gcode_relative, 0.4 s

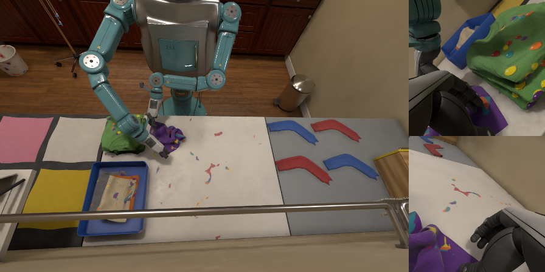R 602 -71 41, -15 25 -96, 76 65 5, 38, tips 15 21 125, 21 73 126, 4 73 125. L 433 -131 41, 5 -1 -100, -99 14 -5, 38, tips 15 -20 125, 21 -73 126, 4 -73 126. Base. Camera 957 47 905, -45 9 -89, 3 100 9

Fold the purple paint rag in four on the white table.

T1 G91 G1 X-0.1 Y-0.2 Z-13.9 A0.0 B0.0 C0.0 S38.1
T2 G91 G1 X-0.2 Y0.0 Z-15.9 A0.0 B0.0 C0.5 S37.9
